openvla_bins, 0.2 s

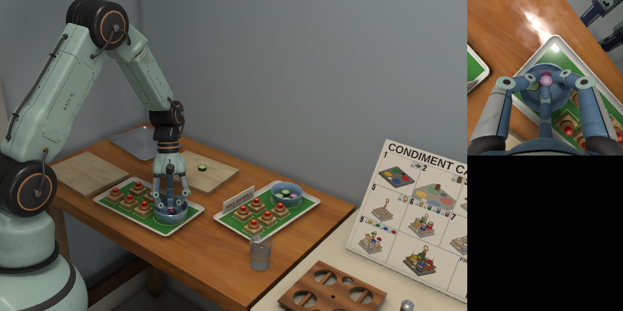R -171 139 1447, 3 99 12, -93 -1 37, 19, tips 0 -17 146, 17 10 146, -13 9 146. Base. Camera 1663, 3 -88 -48

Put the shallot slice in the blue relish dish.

127 132 130 128 128 128 7 128 128 128 128 128 128 128 128 128 128 128 128
